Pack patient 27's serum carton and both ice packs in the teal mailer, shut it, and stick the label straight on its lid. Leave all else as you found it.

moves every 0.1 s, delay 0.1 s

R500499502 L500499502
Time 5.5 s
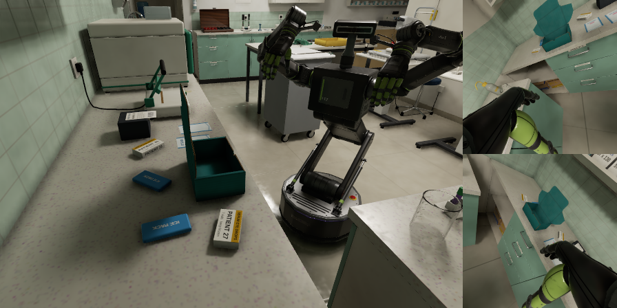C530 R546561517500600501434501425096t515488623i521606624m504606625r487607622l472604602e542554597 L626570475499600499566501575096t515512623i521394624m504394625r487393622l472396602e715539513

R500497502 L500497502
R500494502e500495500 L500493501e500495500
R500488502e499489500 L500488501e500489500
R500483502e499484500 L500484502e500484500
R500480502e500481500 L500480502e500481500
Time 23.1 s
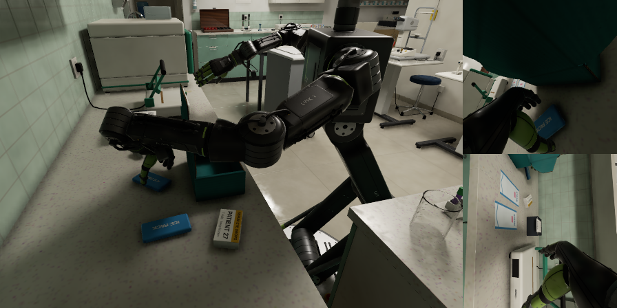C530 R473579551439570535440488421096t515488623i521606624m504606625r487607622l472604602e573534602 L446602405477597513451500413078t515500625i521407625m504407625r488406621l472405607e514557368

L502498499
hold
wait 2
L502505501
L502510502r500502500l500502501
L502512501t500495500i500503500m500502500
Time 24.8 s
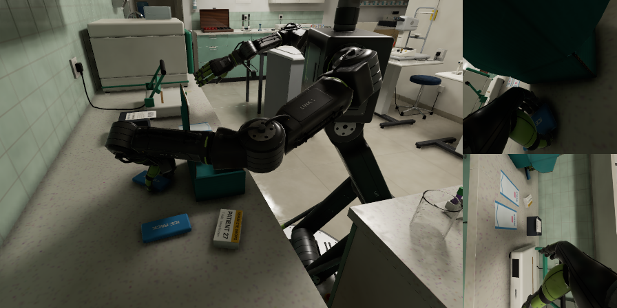C530 R473579551439570535440488421096t515488623i521606624m504606625r487607622l472604602e573534602 L447611405477597513451500413053t515487625i521420626m504420625r488421621l472416609e515561368

Lt500495499i500503499m500501499r500504500l500506500
Lt501486498i500506499m500503499
Lt501479497i500509499m500505499
Lm500506499
Lt501480497i500513499m500509499r500503500l500503500
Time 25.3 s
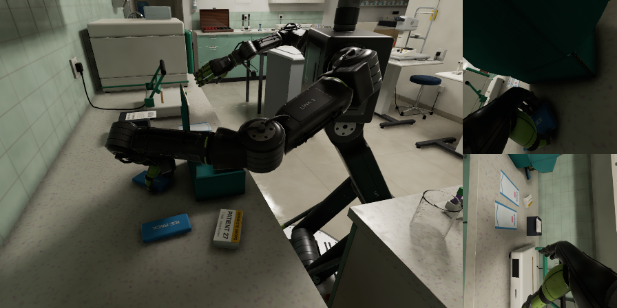C530 R473579551439570535440488421096t515488623i521606624m504606625r487607622l472604602e573534602 L447611405477597513451500413050t515485624i521420625m504420625r488425622l472423609e515561368

hold
hold
Lr500503499
hold
L501495499
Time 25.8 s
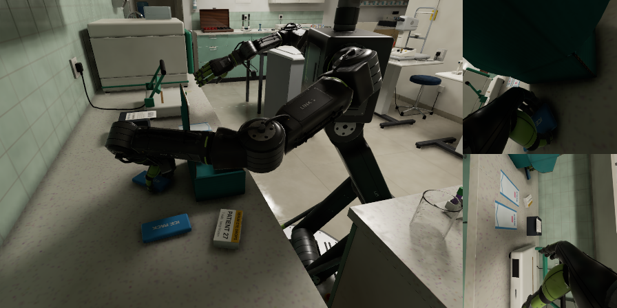C530 R473579551439570535440488421096t515488623i521606624m504606625r487607622l472604602e573534602 L447611405477597513451500413050t516486625i521421625m504421626r488426622l472426609e515561368

L501486499499499501500
L501472498499494501500
L501460495500488500500t499481497i500511499m501507499r500502500e508484484
L503453494500484500500
L505452495500482500500t499482497
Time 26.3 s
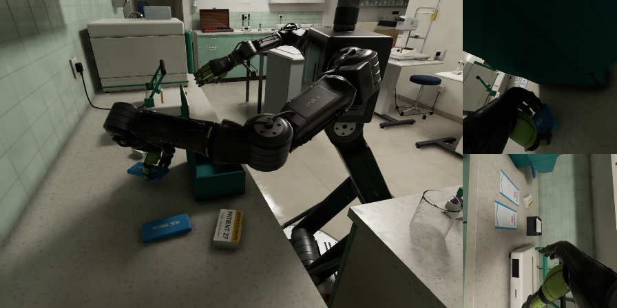C530 R473579551439570535440488421096t515488623i521606624m504606625r487607622l472604602e573534602 L447598403476597509462499407050t515486625i521421626m504421626r488426621l472426609e517557364

L506451496501481500500i499510498m500507498r500502500
L508450498500481500500t501484498
L510451500500481500500
L512452502500482500500
L514452504500482500500t501482497i500510499e510480489
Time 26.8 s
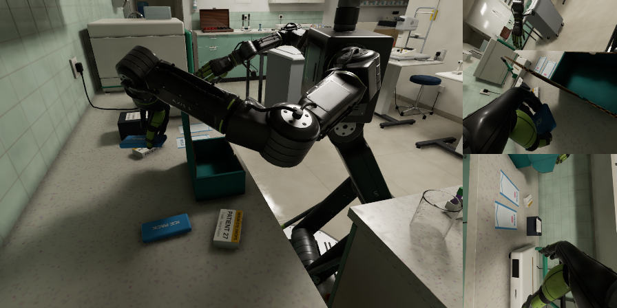C530 R473579551439570535440488421096t515488623i521606624m504606625r487607622l472604602e573534602 L451571402474597500497499400050t514486625i521421625m504421626r488429621l472426609e524548354

L515453505500481500500
L517454507500481500500
L518454510500482500500
L520455512500481500500
L522457514500481500500
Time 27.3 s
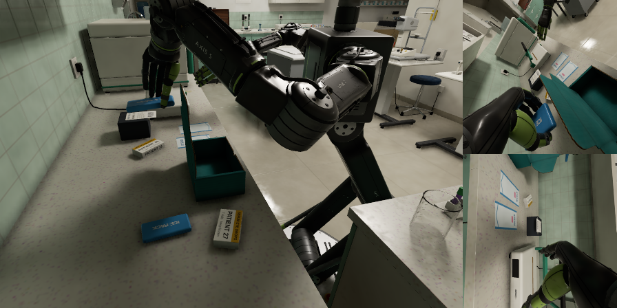C530 R473579550439570536440488421096t515488623i521606624m504606625r487607622l472604602e573533602 L459546406475596491532499405050t515486624i521421625m504421626r488429621l472426609e527538350

L524459515500482500500
L526460517500481500500
L528463520500481500500
L530468523500481500500e492472512
L532476526500481500500
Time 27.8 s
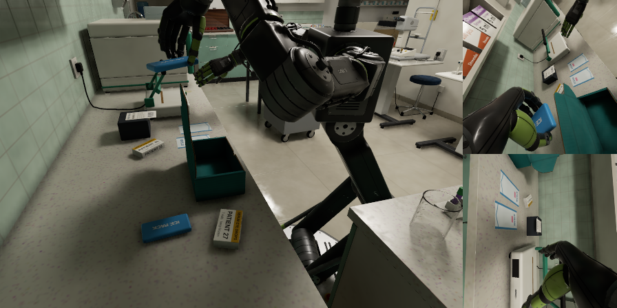C530 R473579551439570536440488421096t515488623i521606624m504606625r487607622l472604602e573533602 L473525416480596483563500422050t515486624i521421625m504421626r488429621l472426609e525527353

L535485528500481500500
L533501527500481500500e496475513
L527520523500481501500e499482508
L519535516500481500500t502482497m500508498e501487505
L511544509500482500500e498496504
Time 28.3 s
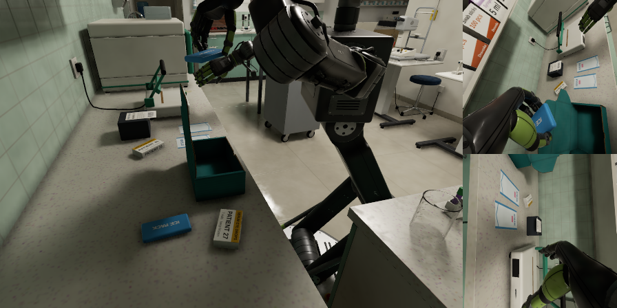C530 R473579551439570535440488421096t515488623i521606624m504606625r487607622l472604602e573533602 L489526430486596477586501449050t515486624i521421625m504421626r488429621l472426609e522514360

L504547503501482500500e495504504
L500547499501481500500e495503504
L497547497500481500500e492505506
L496547495500481501500e489510508
L495547494500482501500e490508508
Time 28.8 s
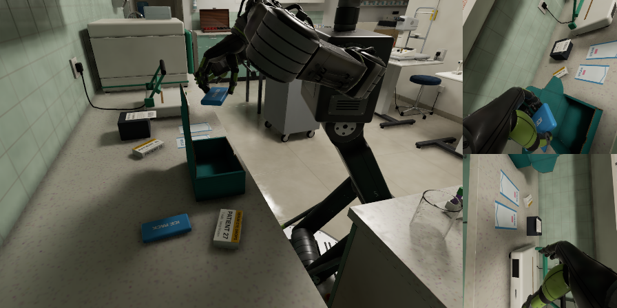C530 R473579551439570535440488421096t515488623i521606624m504606625r487607622l472604602e573533602 L490553431495596474598500482050t516486624i521421625m504421626r488429621l472426609e520514362

L493546493500482500500e489509509
L492545492500482500500e488510512
L492545492500482501500e488509512
L494539492500484501500e489511511
L496528494500488501500
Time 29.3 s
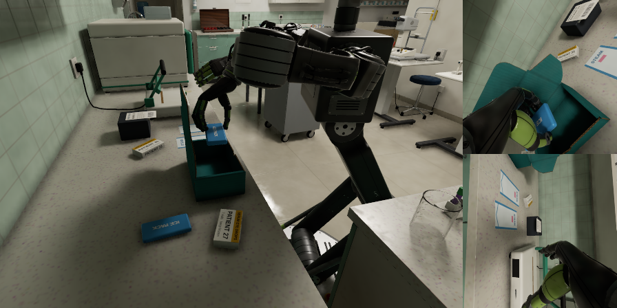C530 R473579551439570535440488421096t515488623i521606624m504606625r487607622l472604602e573533602 L486579427504596474599500517050t516486624i521421625m504421626r488429621l472426609e513519367

L497517496500493500500
L500507498500497500500
L501500499
hold
hold
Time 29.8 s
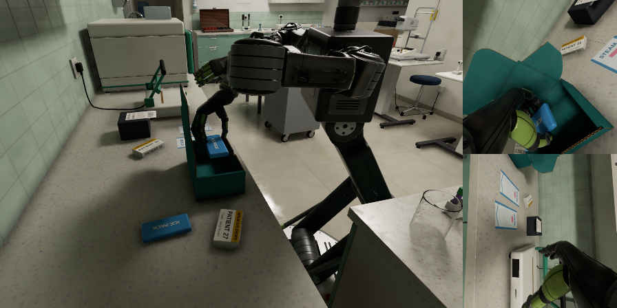C530 R473579551439570535440488421096t515488623i521606624m504606625r487607622l472604602e573533602 L485585426506596475597500526050t516486624i521421625m504421626r488429621l472426609e511523370

L500507499
L500516499
L501526500t500482497i500511499
L501532500
L500532500e495516505
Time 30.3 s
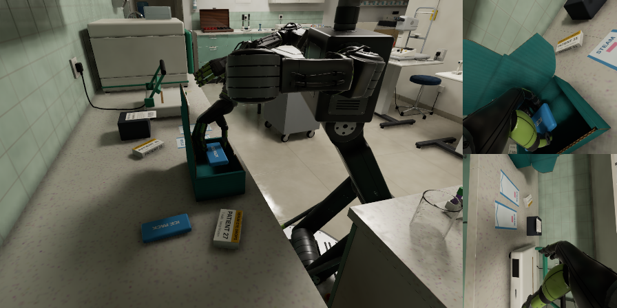C530 R473579551439570535440488421096t515488623i521606624m504606625r487607622l472604602e573533602 L484594426507596474597500526050t516486624i521421625m504421626r488429621l472426609e510527370

L500529500e496515504
L501523499e497513504
L501518499e498510502
L500515500e497509503
L501514499t500487498i500508499m500506498e498508503
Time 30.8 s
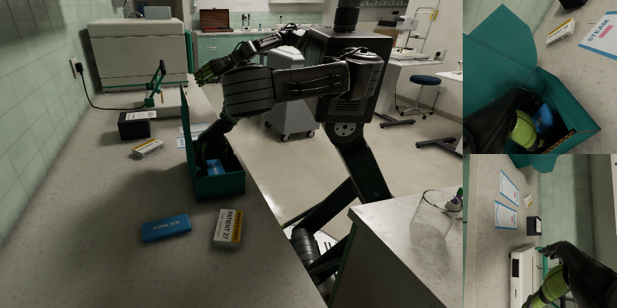C530 R473579551439570535440488421096t515488623i521606624m504606625r487607622l472604602e573534602 L484608426507596474597500526050t515486624i521421625m504421626r488429621l472426609e508535373

L501507499t500496500i500503500m500502500
Lt500501500i500498500m500498500r500498501l500499500
Lt500502500i500496500m500496500r500496501l500496500
Lt500504500i500494500m500494500r500494501l500494500
Lt500507500i500491500m500494500r501482501l500487500
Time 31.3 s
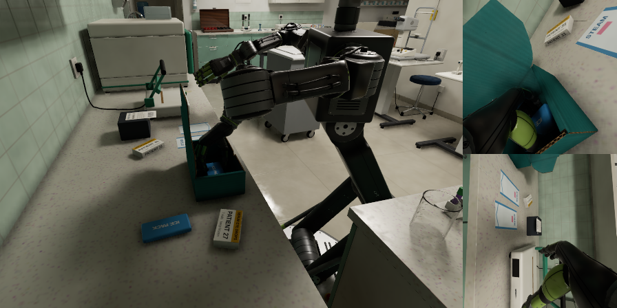C530 R473579551438570535440488421096t515488623i521606624m504606625r487607622l472604602e573533602 L484610426505596474597502526055t515489624i521420625m504418625r487430621l472423609e507537374

Lt500505500i500491500r501480500
Lt500502500i501492500r501480500
Lt500499500i501494500r500494500
Li502493500r499502501
hold
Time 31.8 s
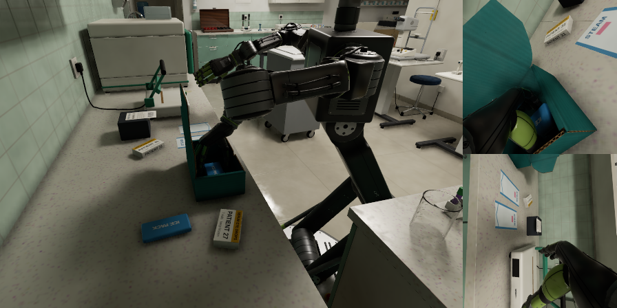C530 R473579551438570535440488421096t515488623i521606624m504606625r487607622l472604602e573533602 L484610427505596474597502526065t515493624i520415625m504414625r488409621l472411609e507537374

Li502493500r500503500
Li502493500
L500502498
L500494498i502492500
L500483498
L501470499i500502500
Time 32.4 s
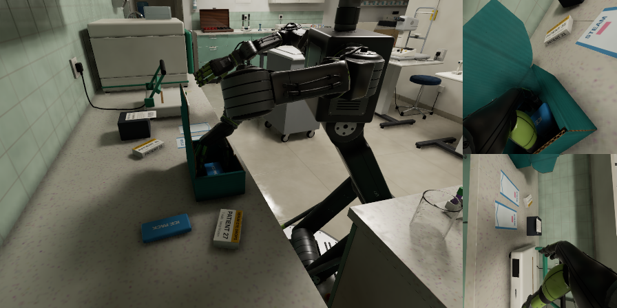C530 R473579551439570535440488421096t515488623i521606624m504606625r487607622l472604602e573533602 L484609426506596474597501526067t515493624i522409625m504414625r488413622l472411609e507537373

L502460499t500498500i499501500
R502498499500500500500 L504455498501503500500t500493500i499504501m500502500e509474490
L507454495501506499500t500501500i499504500m500499500r500499500l500499500e514472484
R501499499 L510453490502510498500e523475476
L513452485502514498500t500505500i500501500m500498500l500499500e532479468
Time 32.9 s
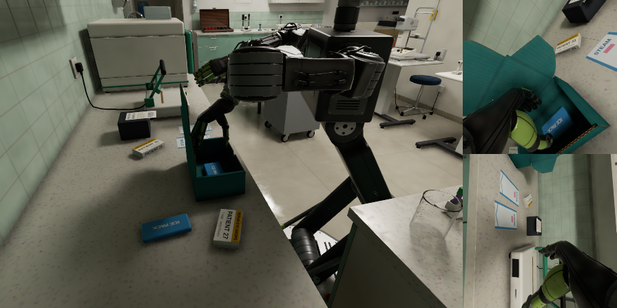C530 R473579551439571535440488421096t515488623i521606624m504606625r487607622l472604602e573533602 L485589426505597475598500521062t515489625i521411626m504414625r488413621l472411609e511525368

L514452481503515498500r500499500e539485463
L514453478503515498500t500502500i500499500m500499500r500498500l501499500e543491464
L513455475503515498500m500499500e546498465
L511457472503515498500t500502500i500499500m500498500l500499499e548504468
L509460468502515498500i500499500
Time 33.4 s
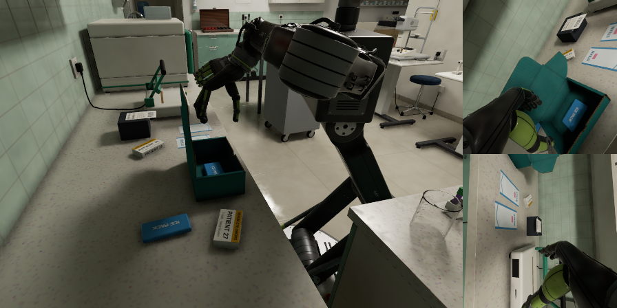C530 R473579551439571535440488421096t515488623i521606624m504606625r487607622l472604602e573533602 L492563415501598479600497494068t515494625i521412626m504412625r488411622l473410609e533518349

L506463463502515498500i500499500r500499500l499497499
L502468459503515498500t500501500
L498475455503516498500t500501500i500499500m500499500r500499500
L492486452502516498500r500499500l500497499
L486498452502515499500t500502500i500498500m500498500r500498500l500497499
